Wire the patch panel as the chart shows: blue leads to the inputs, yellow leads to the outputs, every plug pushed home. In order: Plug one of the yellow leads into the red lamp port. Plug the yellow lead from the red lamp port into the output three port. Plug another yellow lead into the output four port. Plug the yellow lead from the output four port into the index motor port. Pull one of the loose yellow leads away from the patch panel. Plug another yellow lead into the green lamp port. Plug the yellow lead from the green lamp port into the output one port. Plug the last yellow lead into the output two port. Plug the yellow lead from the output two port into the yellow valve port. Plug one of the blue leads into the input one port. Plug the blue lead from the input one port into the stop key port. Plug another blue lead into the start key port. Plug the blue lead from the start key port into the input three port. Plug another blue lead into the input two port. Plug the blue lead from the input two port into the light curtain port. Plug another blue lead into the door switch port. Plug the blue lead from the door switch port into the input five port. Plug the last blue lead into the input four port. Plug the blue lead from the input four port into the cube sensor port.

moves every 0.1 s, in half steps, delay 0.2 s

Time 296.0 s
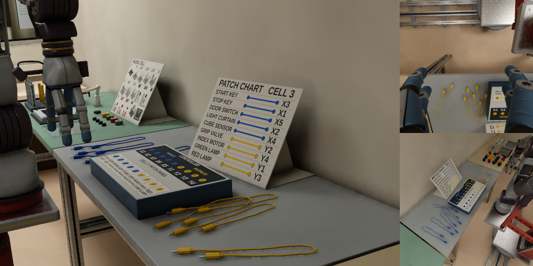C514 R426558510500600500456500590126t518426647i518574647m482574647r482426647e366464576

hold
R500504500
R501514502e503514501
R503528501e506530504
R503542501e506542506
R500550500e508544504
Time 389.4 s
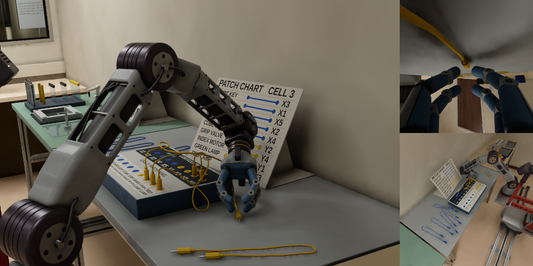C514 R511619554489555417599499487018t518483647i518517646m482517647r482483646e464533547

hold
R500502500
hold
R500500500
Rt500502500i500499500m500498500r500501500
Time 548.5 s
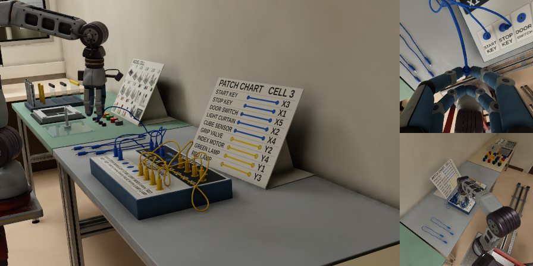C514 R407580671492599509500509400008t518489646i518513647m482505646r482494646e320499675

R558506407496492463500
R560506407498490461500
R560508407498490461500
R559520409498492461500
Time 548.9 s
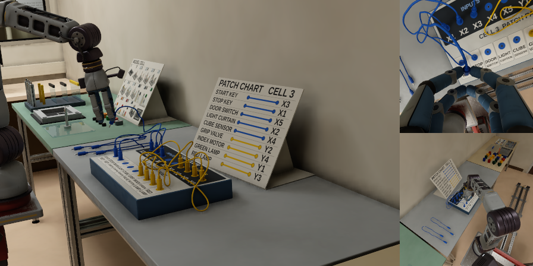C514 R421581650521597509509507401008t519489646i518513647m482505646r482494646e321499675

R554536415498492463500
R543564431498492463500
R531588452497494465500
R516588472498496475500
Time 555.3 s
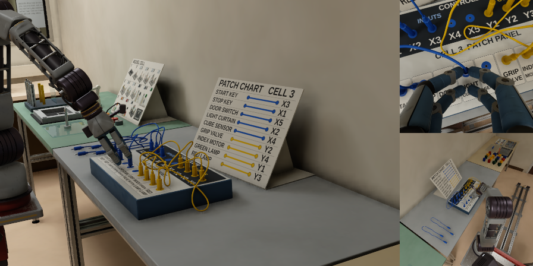C514 R432606628545589508518500402009t519487646i518512646m482511646r482489646e336501665

R500496500
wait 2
Rt500504500i500497500m500496500r500504500
R502502499t500505500i500495500m500495500r500505500
Rt500505500m500494500r500505500
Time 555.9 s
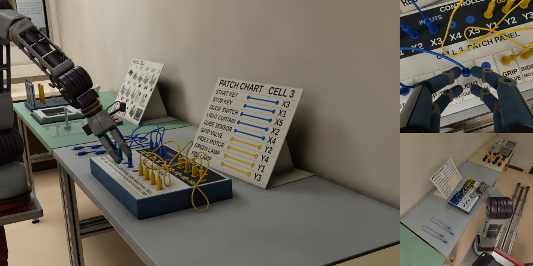C514 R432605628545589509518500402014t518485647i518515646m482514647r482485647e336500666

R502502499t500505500i500495500m500494500r500505500
Rt500499500i500495500m500494500r500505500
R501502497t500501500i500499500m500498500r500503500
R499504498t500506497i500493496m500493496r500506496
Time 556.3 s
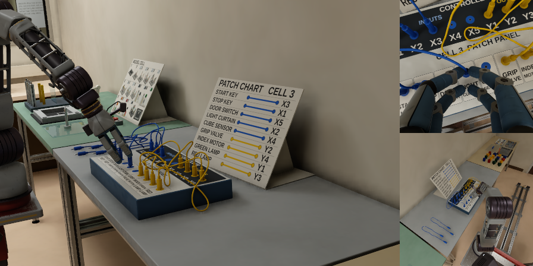C514 R433605628545589509518500402005t518490647i518511647m482508647r482491647e336501666

R500506500t500512495i500488494m500487493r500513493
R498510501t500515493i500481491m500482490r500518491
R498514501
R498518501
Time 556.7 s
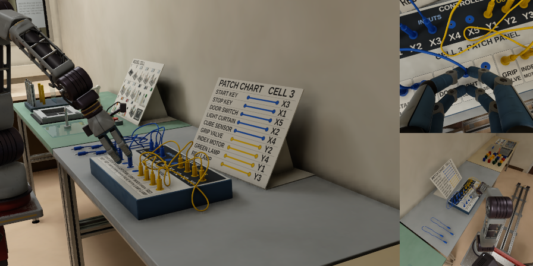C514 R433605628545589509518500402002t518491646i518509646m482505646r482494646e336501666

R500522500i500482492r500516492
R500524500
R500524500
R499522503
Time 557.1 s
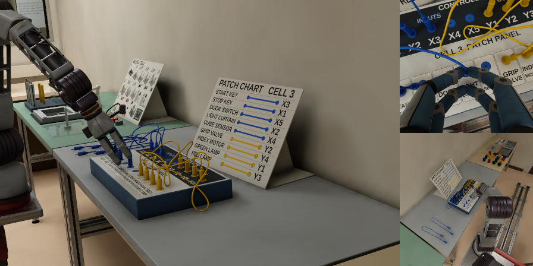C514 R432607628546589508518500402001t519492646i518509646m482505646r482494646e337501665

hold
hold
R501516502t500511495i500485494m500486493r500514493
R501510502t500503498i500494498m500496497r500504497
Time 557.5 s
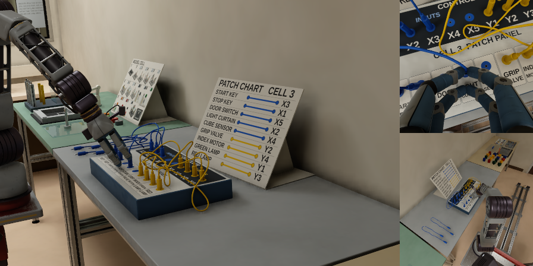C514 R432608628547588508518499402001t519492646i518508645m482505646r482494646e337501665

R501506502t500495500i500505500m500508500r500493500
R501502502t500492501i500509501m500511501r500489501
Rt500492501i500510502
R500496500i500506502m500506501
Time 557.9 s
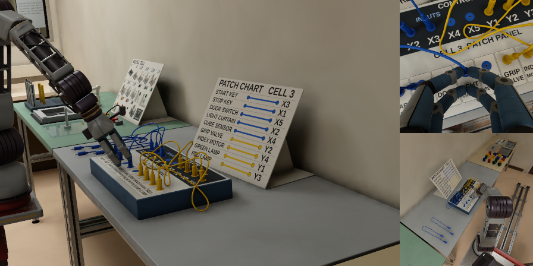C514 R432608628546589509518500402006t519488646i518510645m482509645r482491645e337501665

R497486499t500499500i500502500
R495472497
R493452498497500505500
R492434501496500512500
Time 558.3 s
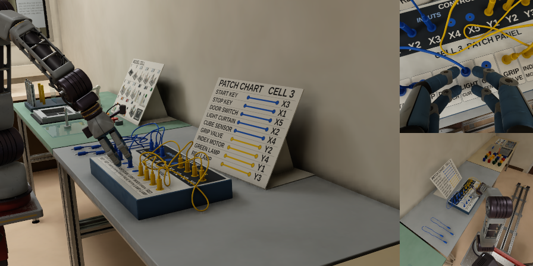C514 R432606628545589509518500402019t519482647i518517647m482516647r482483647e337501665

R485418518494498521500
R475414540491496530500
R467428568488494535500
R464454590487494538500
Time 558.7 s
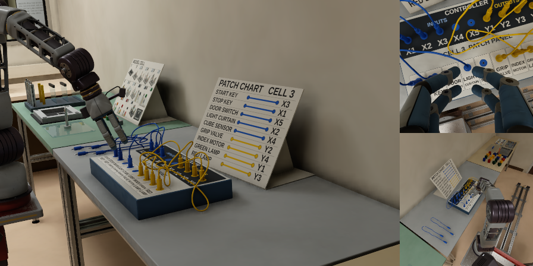C514 R429592630535593506519499402019t519483647i518517646m482517647r482483647e331500669

R463478605489496537500
R465492610490496539500
R465498612490494539500
R467502612490494539500
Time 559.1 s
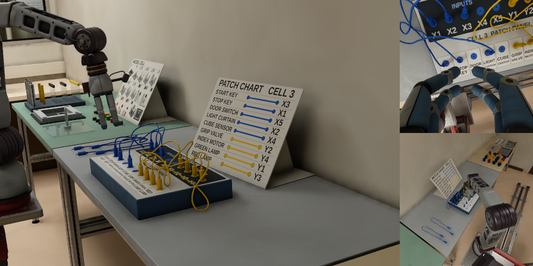C514 R421583648510599498523495403019t519483647i518517646m482517647r482483647e326499674

R466502614490494539500
R466504614490494539500
R466504614490494539500
R466504614490496539500
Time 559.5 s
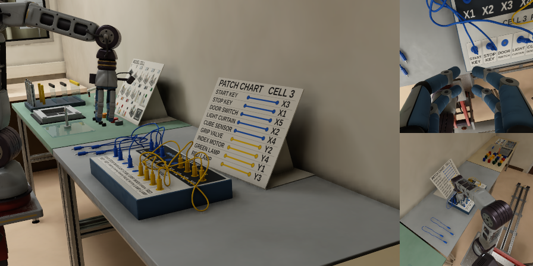C514 R413583671483598489529494404019t519483647i518517646m482517647r482483647e330499675

R468506616490496539500
R468506616490496541500
R467510616490496541500
R466516614490496541500
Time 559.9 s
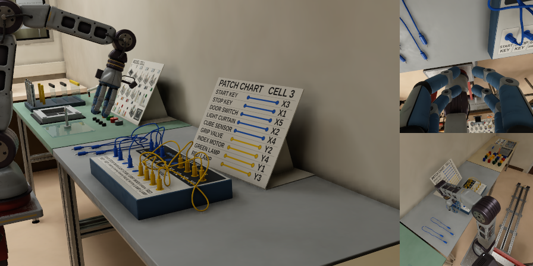C514 R405583694459589479534493406019t519483647i518517646m482517647r482483647e342501680

R470540602492494539500
R478568587490496539500
R486594561490496541500
R493606538490496539500
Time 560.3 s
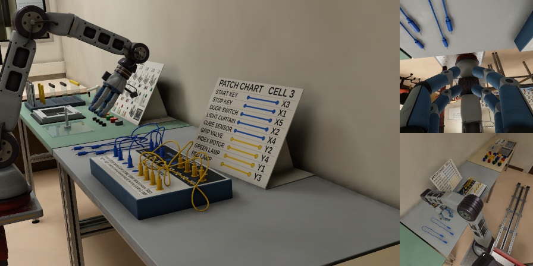C514 R398588715438573470539495408019t519483647i518517646m482517647r482483647e356507692

R497594516495498525500
R500570506
R500536500501500502500
hold
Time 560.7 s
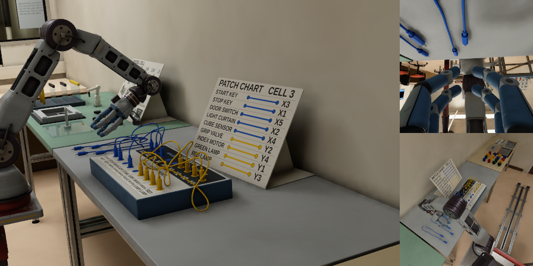C514 R396607722425555464542499409019t519483647i518517646m482517647r482483647e375519705

hold
hold
R499512498
R499524498
